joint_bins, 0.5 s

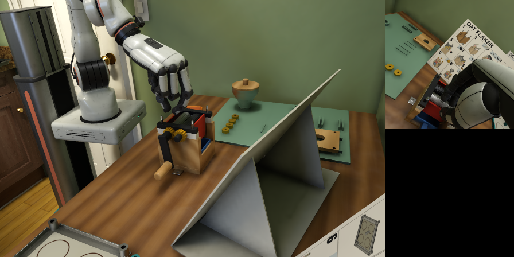R joints 46 -4 111 21 51 -70, 501 -301 163, 5 0 -100, 99 -15 5, 11, tips 21 50 177, 34 83 178, 9 82 178, -14 58 92, -31 56 82. Torso joints 409. Base. Camera 763 -973 463, -26 85 -46, 96 27 -6

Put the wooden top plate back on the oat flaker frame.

128 126 122 122 135 132 20 128 128 128 128 128 128 128 128 128 128 127 130 128 127 129 128 128 128 128
